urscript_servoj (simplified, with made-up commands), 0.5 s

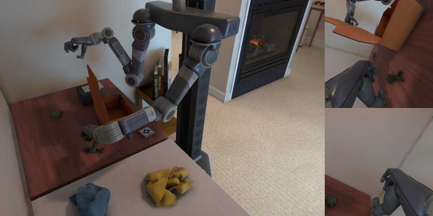R joints 61 19 -1 127 49 -80 -21, 416 -435 272, 65 -8 -76, 73 -20 65, 30, tips 16 16 107, 16 78 108, 6 44 75, -10 41 66, -22 39 60. L joints -10 45 22 55 41 -94 -118, 598 42 54, 39 -34 -86, 33 92 -21, 30, tips 16 -16 107, 16 -78 108, 6 -43 74, -10 -40 66, -22 -39 60. Torso joints 544. Base. Camera 852 802 748, -55 -62 -56, -75 67 0
right: servoj([1.0677, 0.3359, -0.0128, 2.2162, 0.8617, -1.3912, -0.3661])
right: rq_move(175)
right: set_thumb([0.016, 0.016, 0.107])
right: set_index([0.016, 0.078, 0.108])
right: set_middle([0.006, 0.044, 0.075])
right: set_ring([-0.010, 0.041, 0.066])
right: set_little([-0.022, 0.039, 0.060])
left: servoj([-0.1782, 0.7849, 0.3899, 0.9572, 0.7096, -1.6465, -2.0668])
left: rq_move(175)
left: set_thumb([0.016, -0.016, 0.107])
left: set_index([0.016, -0.078, 0.108])
left: set_middle([0.006, -0.043, 0.074])
left: set_ring([-0.010, -0.040, 0.066])
left: set_little([-0.022, -0.039, 0.060])
set_torso([0.544])
set_base([0.000, 0.000, 0.0000])

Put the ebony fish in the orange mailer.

right: rq_move(176)
right: set_thumb([0.016, 0.016, 0.108])
right: set_index([0.016, 0.079, 0.108])
right: set_ring([-0.010, 0.040, 0.067])
right: set_little([-0.021, 0.039, 0.060])
left: servoj([-0.1731, 0.8839, 0.2512, 0.8188, 0.6177, -1.6852, -2.2376])
left: rq_move(174)
left: set_thumb([0.016, -0.015, 0.108])
left: set_index([0.016, -0.079, 0.108])
left: set_little([-0.021, -0.039, 0.060])
